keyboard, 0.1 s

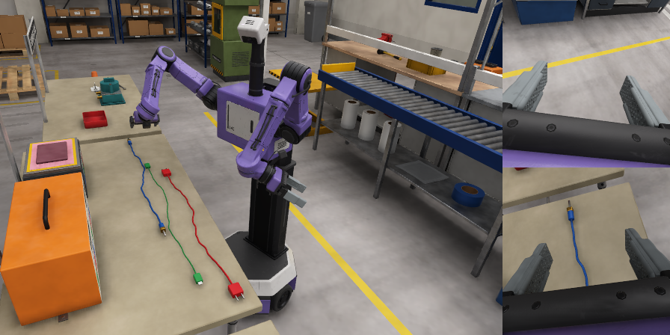R -462 692 1585, -32 63 71, 92 4 39, 94. L 202 692 1045, 88 45 -16, -13 -9 -99, 94. Base. Camera 871, 2 49 87, 100 -5 0

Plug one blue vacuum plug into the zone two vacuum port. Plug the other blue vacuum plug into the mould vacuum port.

B 20 0 -3.0
